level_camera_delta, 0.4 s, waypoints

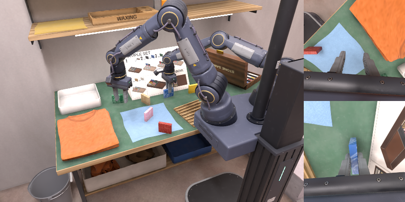R 83 745 1263, 0 100 0, -45 0 89, 15. L -169 582 915, -1 100 0, -91 -1 41, 40. Base. Camera 1614, -2 55 84, 100 4 0

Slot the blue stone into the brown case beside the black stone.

R502488499500500500485 L500500500 B500500500
